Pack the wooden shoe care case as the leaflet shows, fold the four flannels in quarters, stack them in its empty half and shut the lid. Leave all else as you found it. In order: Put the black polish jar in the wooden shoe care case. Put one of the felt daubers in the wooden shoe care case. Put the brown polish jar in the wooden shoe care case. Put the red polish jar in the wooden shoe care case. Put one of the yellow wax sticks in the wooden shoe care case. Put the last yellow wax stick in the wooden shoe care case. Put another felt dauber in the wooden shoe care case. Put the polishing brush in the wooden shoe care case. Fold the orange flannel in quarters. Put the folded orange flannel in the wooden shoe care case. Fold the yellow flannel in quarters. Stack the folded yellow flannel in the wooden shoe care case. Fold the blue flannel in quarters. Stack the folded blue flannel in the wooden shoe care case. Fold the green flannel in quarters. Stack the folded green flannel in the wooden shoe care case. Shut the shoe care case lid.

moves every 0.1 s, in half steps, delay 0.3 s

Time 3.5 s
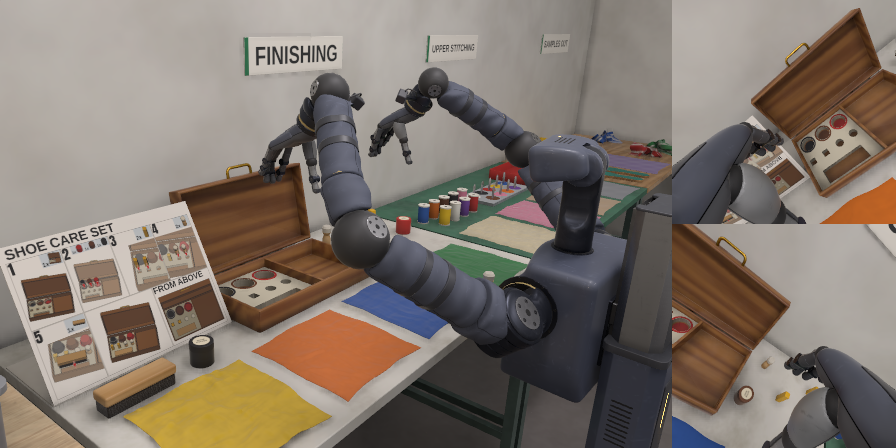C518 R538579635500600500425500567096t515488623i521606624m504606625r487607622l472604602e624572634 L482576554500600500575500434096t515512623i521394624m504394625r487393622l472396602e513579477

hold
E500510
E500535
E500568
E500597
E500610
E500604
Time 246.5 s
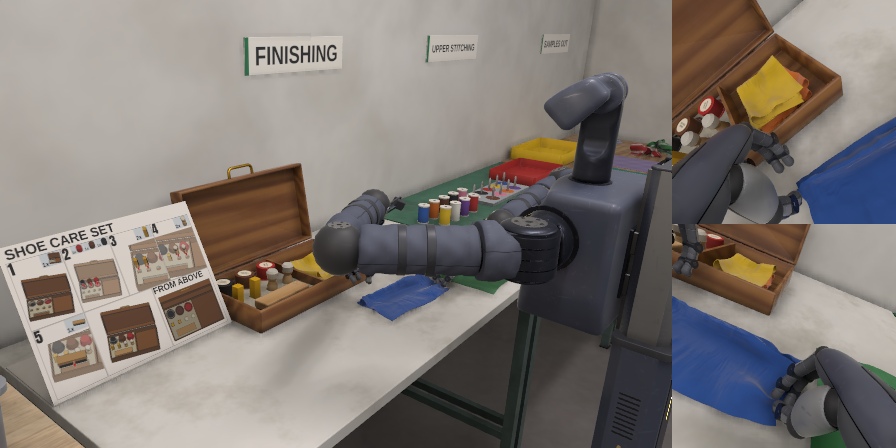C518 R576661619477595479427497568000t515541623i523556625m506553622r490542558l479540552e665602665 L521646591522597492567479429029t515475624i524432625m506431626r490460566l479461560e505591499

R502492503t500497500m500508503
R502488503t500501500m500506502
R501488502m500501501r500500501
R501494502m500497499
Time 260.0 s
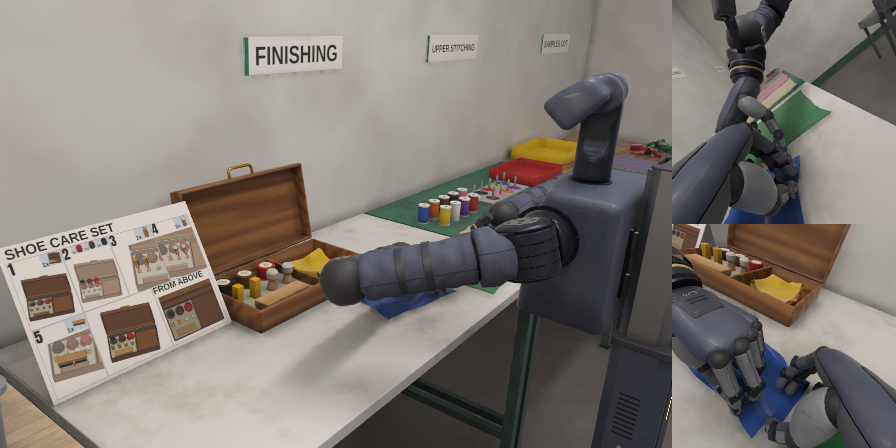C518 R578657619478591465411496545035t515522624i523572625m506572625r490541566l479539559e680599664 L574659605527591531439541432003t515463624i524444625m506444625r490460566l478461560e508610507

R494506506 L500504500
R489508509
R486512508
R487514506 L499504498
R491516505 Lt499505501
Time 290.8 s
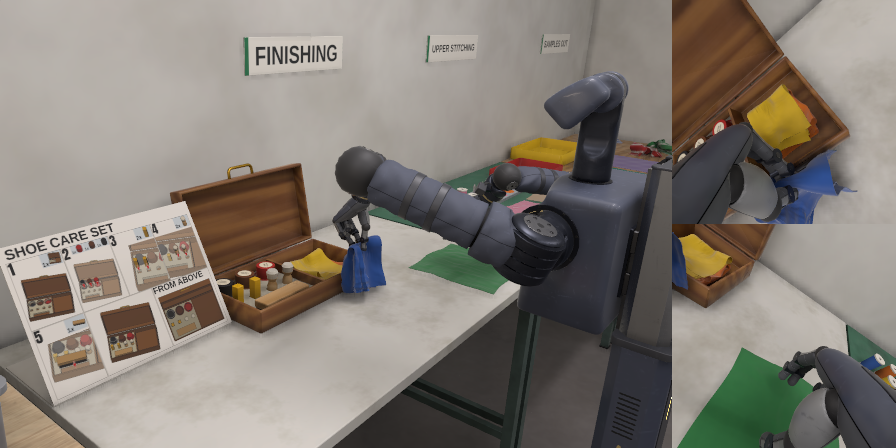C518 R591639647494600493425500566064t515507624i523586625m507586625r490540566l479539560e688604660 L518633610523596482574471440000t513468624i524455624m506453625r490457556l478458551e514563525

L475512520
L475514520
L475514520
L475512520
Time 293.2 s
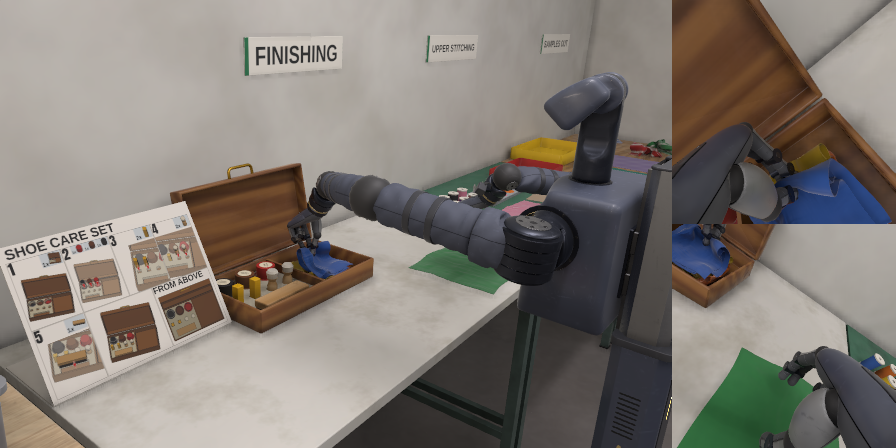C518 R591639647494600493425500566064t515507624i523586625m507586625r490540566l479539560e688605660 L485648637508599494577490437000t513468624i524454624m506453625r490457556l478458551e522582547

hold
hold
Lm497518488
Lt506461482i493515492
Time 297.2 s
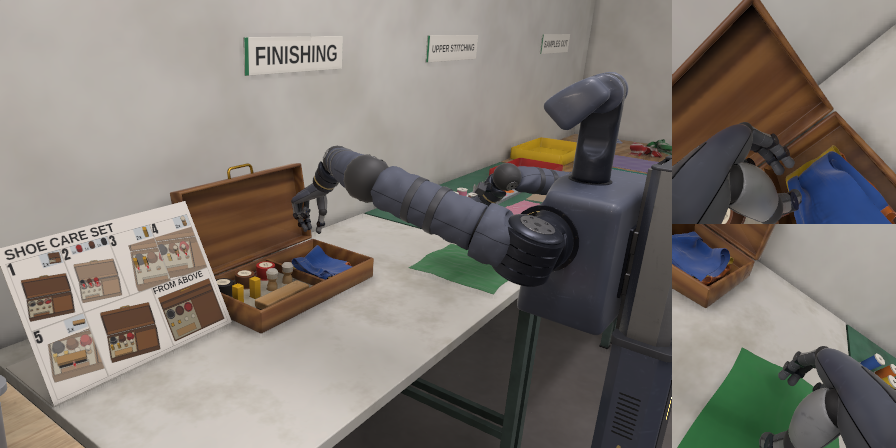C518 R591639647494600493425500566064t515507624i523586625m507586625r490540566l479539560e688605660 L489628631505600495577493436025t515473625i524434625m506434625r490460566l479461559e518569538

L529482471
L519488481499502498500
hold
hold
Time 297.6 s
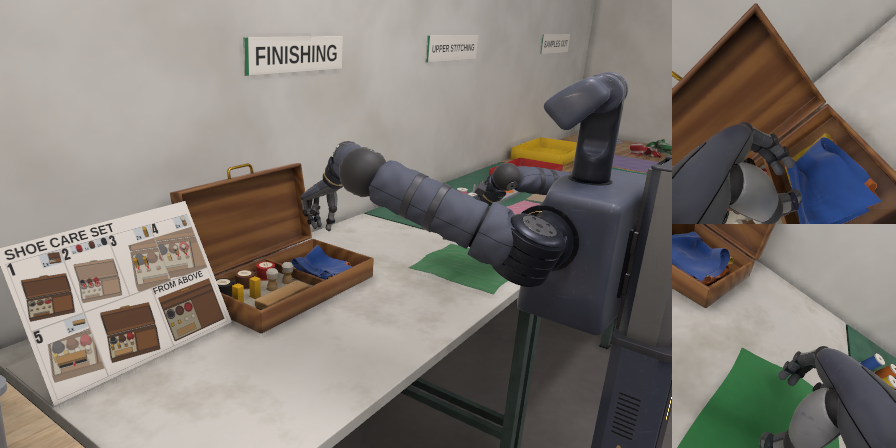C518 R591639647494600493425500566064t515507624i523586625m507586625r490540566l479539560e688604660 L496624624505600496575494435025t515473625i524434625m506434625r490460566l479461559e516563530

hold
R506500506t500505500i500496500m500496500 L515502502503500501500t500504499i500496500m500496500
R512500512500498500500i500495500m500495500 L534506505t500511499i500489500m500488500
R519500519501496502500t500505500i500495500 L554510507504502500500t500510500
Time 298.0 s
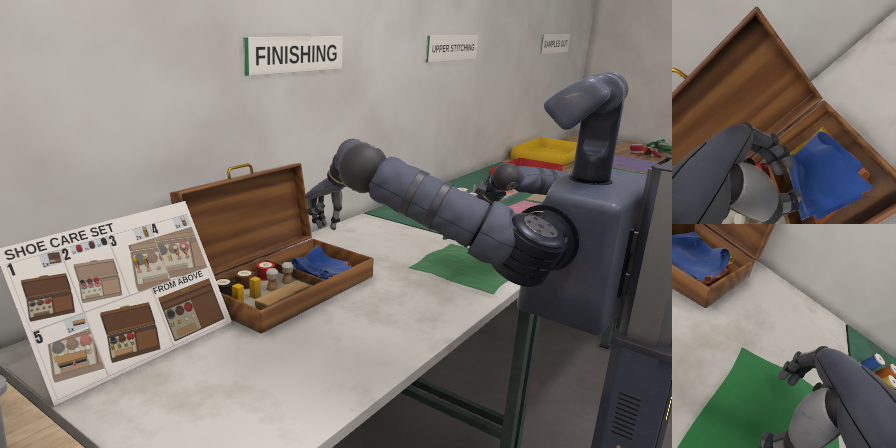C518 R591639647494600493425500566064t515507624i523586625m507586625r490540566l479539560e688604660 L498622622505600495575493434025t515473625i524434625m506434625r490460566l479461559e516561527

R525500525501494502500t500505500i500495500m500495500 L567514511504502500500
R527502528501494502500t500500501i501500500m500499500 L574514511505502501500e511488514
R527502528500494500500t500509500i500496500m500496500r500500499l500500499 L576514513505502501500e513488518
R526502527500494500500t500503500i500498500m500498500r499500500l501500500 L573514512505502501500e512492521
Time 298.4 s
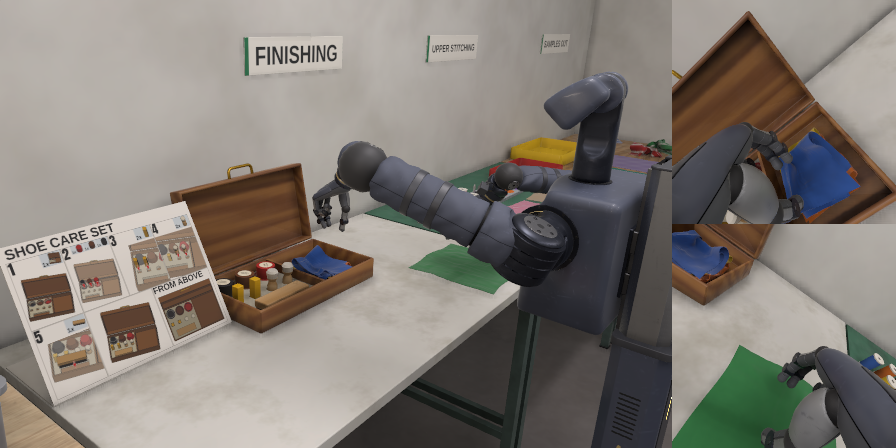C518 R593640649494600493424500565055t515511624i523581625m507582625r490540566l479539560e692602659 L504624623505600497574494433042t515482624i524425625m506424625r490460566l479461559e516561528

R526500527501494502500t500509499i499495500m500496500r500500499l500500499 L573516512506500499500e514494522
R526502527501494502500t500498500i500501500m500500501r500500501l500500501 L573516512506500499500
R526502527502494499500i500501500 L574516511504502500500
R526502527500494500500m500501500 L574516511505502501500
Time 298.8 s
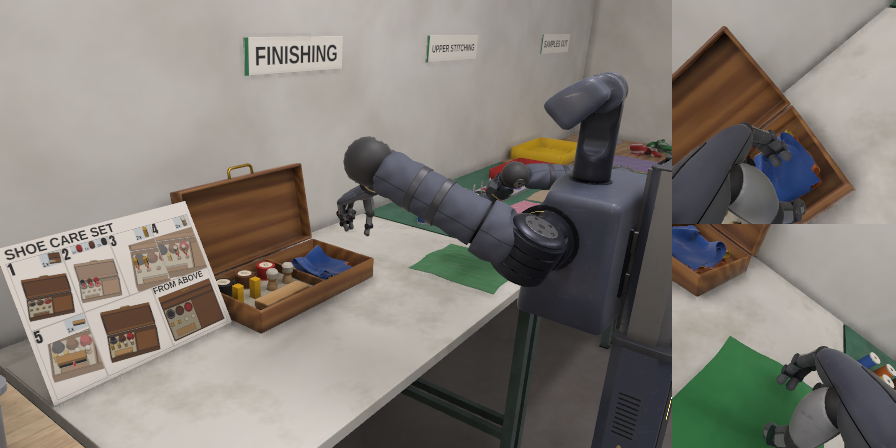C518 R599640655494600493421499561045t515518625i524577625m507578625r490540565l479539559e701597655 L520627626504600501574498432047t515484625i524423625m506422625r490460566l479461559e518559531

R526502527501494502500 L573518512505502501500
R526502527501494502500 L573520509504502500500
R526502527500494500500 L573520509e526500538
R526506527500494500500 L572522510502500499500e530500542
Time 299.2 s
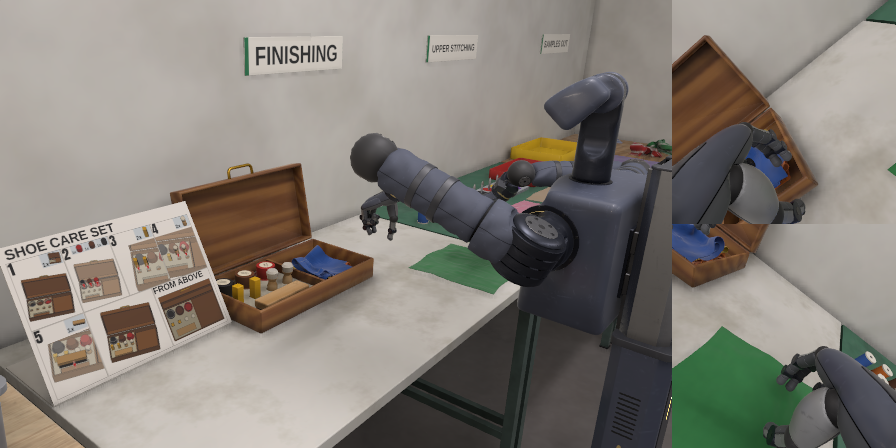C518 R604640661494600494418499558046t515516625i523577625m507578626r490540566l479539560e708591651 L536630629504600506573501432047t515484625i524423625m506422625r490460566l479461559e522559537

R525510525503494501500l500500499 L572524510e530506542
R525514525 L571526508e530512542
R522518524500498500500 L571528508
R520522521 L570528507e526534543
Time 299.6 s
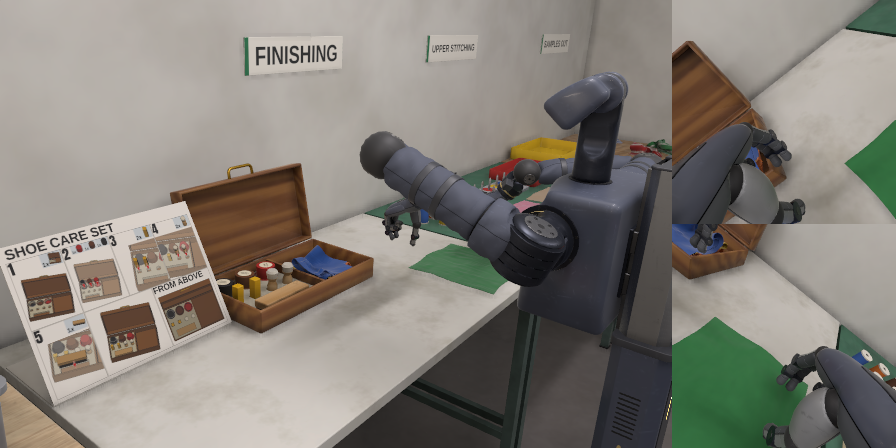C518 R609641667494600494416498554046t515516625i523577625m507578625r490540566l479539560e713586648 L551634631504600508573502431047t515484625i524423625m506422625r490460566l479461559e527559545

R518526517 L571528508e518556541
R516530514 L571528508e515570540
R511532510 L568530508e519576540
R506534506 L565534507e521580534
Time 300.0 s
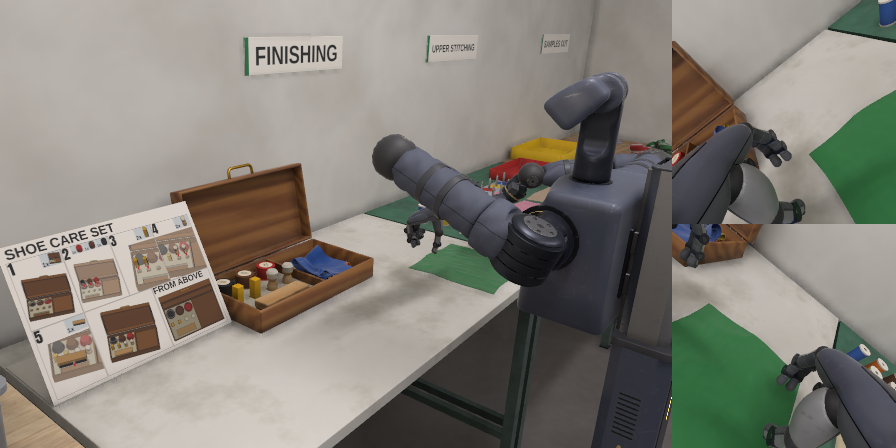C518 R614645672493600494415497552046t515516625i523577625m507578625r490540566l478539559e716583645 L567640633504600508573502431047t515484625i524423625m506422625r490460566l479461559e533563555

R504536502 L560540506e526580531
R501534502 L538546505e517578520
R500528500 L518550503e510572508
R499520498 L504544500e503556501
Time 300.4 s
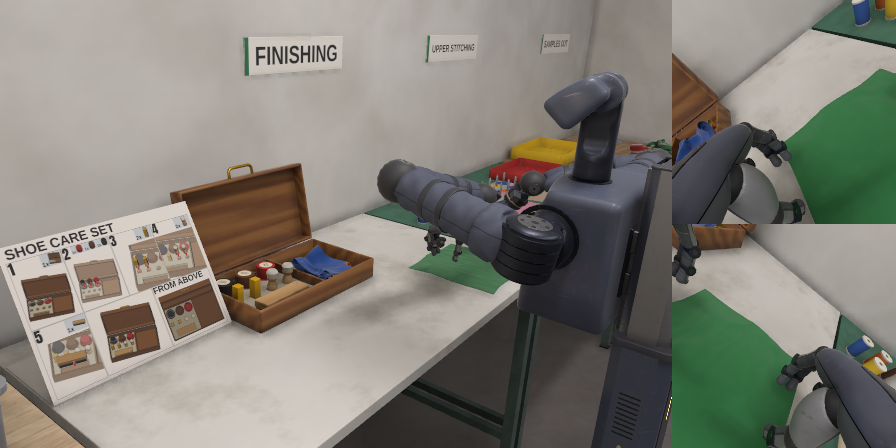C518 R617652674493600494415497552046t515516625i523577625m507578625r490540566l478539559e716583645 L581647635504600508573502431047t515484625i524423625m506422625r490460566l479461559e537579563

R499514498 L501534497e502540499
R500508500 L497516499e498522497
hold
hold
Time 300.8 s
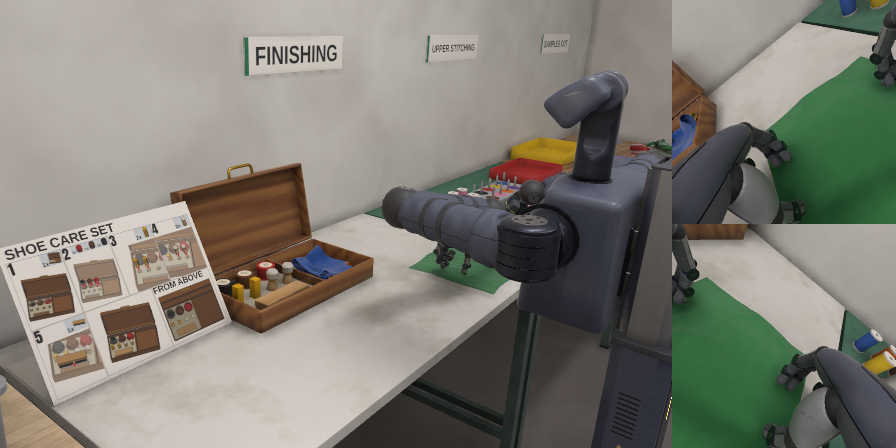C518 R617658674493600494415497552046t515516625i523577625m507578625r490540566l478539559e715584646 L587657635504600508573502431047t515484625i524423625m506422625r490460566l479461559e540594566

hold
hold
hold
R499498498
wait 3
